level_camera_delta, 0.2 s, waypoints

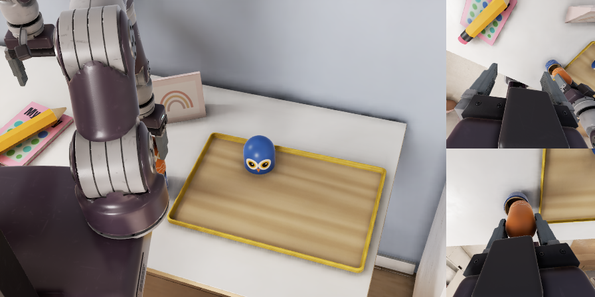R -232 922 887, -1 100 -1, 97 1 -25, 59. L -441 777 980, 0 100 0, 100 0 -4, 94. Base. Camera 1053, -5 72 69, 100 7 0

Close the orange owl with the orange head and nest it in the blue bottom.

R492502503500500500490 L500500500 B500500500
